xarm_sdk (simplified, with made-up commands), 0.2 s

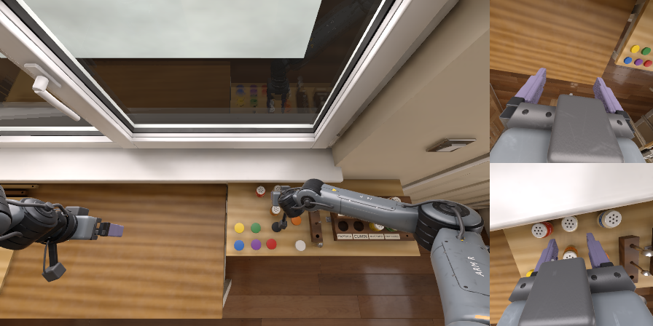R 412 -147 117, 34 0 -94, 0 -100 0, 57. L 254 388 386, 0 0 -100, 0 -100 0, 94. Base. Head 0 69. Camera 216 0 986, 36 0 -93, 0 -100 0
right.set_servo_cartesian([412.2, -146.9, 116.8, 180.0, -20.0, 0.3])
right.set_gripper_position(519)
left.set_servo_cartesian([253.7, 387.8, 386.1, 180.0, 0.0, 0.0])
left.set_gripper_position(850)
base.move(0.0, 0.0, 0.0)
head.move(0.1, 68.7)

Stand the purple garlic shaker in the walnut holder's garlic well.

right.set_servo_cartesian([416.8, -145.8, 103.1, 179.9, -27.2, 0.3])
base.move(0.0, -0.2, 0.0)
